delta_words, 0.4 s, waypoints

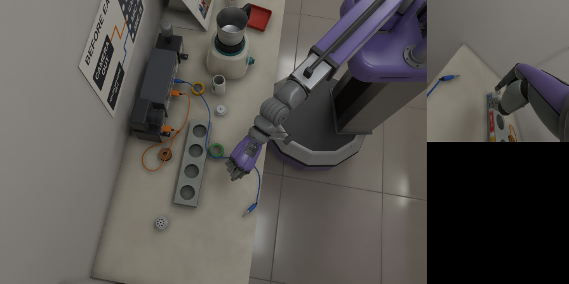R 87 1047 251, -38 89 -25, -35 -39 -85, 5, tips 15 30 122, 15 65 123, 7 36 86, -8 32 78, -18 32 70. Base. Camera 1169, 1 95 32, 100 -2 0

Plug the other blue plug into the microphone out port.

R right 32 down 27 near 42 tipaway 9 ccw 23 tipleft 6 open 1t500500500i500501500m500500500r500500500l500500500 B500500500
